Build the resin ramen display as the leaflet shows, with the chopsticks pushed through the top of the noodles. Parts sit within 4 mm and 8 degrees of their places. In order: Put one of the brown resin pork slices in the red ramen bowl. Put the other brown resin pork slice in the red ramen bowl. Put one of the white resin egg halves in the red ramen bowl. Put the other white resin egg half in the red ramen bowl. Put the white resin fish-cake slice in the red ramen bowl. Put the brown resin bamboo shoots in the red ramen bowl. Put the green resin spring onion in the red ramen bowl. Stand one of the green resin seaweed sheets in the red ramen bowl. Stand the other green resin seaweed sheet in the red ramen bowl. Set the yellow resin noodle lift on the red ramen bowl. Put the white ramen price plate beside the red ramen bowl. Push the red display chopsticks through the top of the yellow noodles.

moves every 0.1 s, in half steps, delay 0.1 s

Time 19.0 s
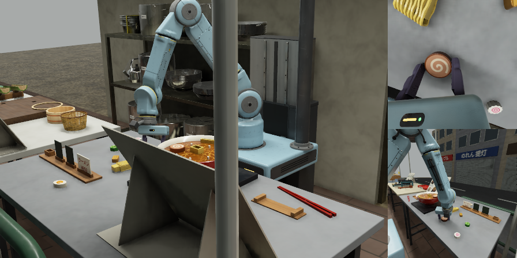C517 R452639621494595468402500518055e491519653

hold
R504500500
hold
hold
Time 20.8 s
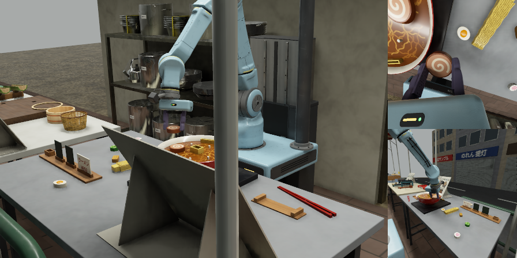C517 R478607590490595469405500531045e530505647

R558520428500510500500
R538534449500506500500
R521528473498504500500
R508516492
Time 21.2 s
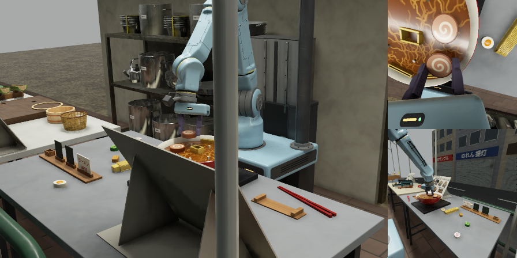C517 R488610577488595470407499536045e530507639

hold
hold
R500500500
R500502500
R500504500
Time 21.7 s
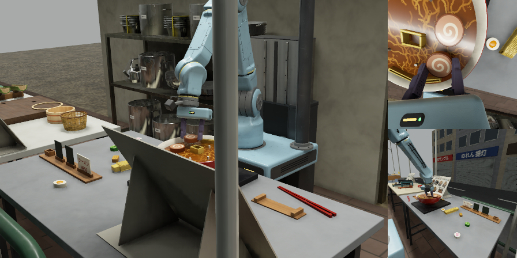C517 R488612577488594470407500537045e530507639

R500508502
R498510502500502500500
R498512500
R500512500
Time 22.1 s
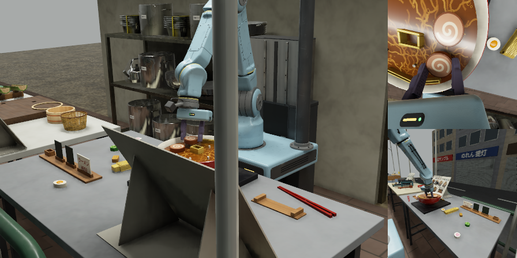C517 R488614577487594470407500538045e529508638

R500510500
R500510500
R500510500
R500506500
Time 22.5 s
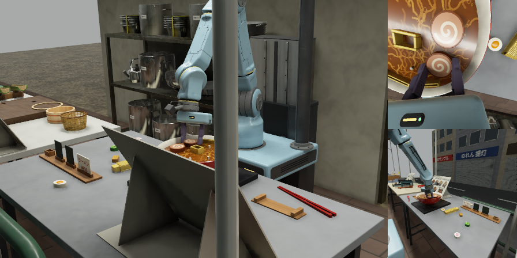C517 R488616577487594470407500538045e528508636

R500504500
R500504500500500500500
hold
hold
R500502500500500500510
